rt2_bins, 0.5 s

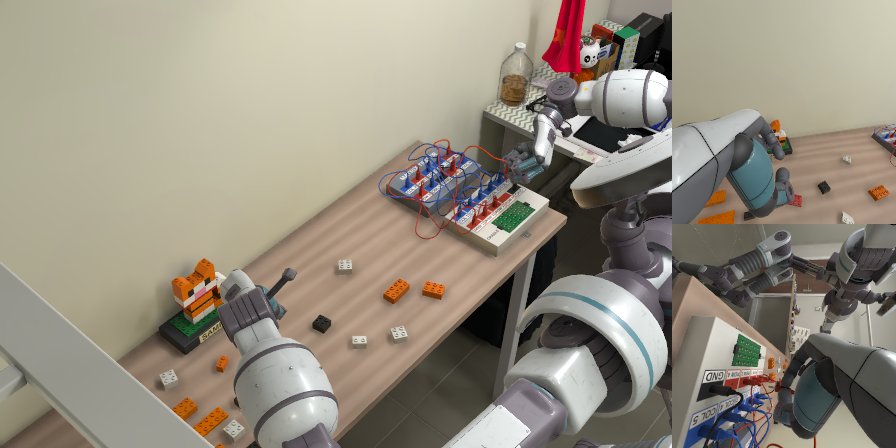R 598 -394 131, 52 67 -53, -75 66 9, 0, tips 26 44 133, 28 68 136, 9 55 79. L 638 399 277, 0 -58 -82, -100 0 0, 6, tips 24 -40 133, 26 -77 135, 9 -55 93. Camera -244 1157 1560, 50 -54 -68, -74 -67 -1

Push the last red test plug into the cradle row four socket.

0 128 125 92 128 123 131 254 128 125 130 127 132 131 128 128 128 128 128 128 128 128 128 242 128 128 128 128 128 128 128 128 128
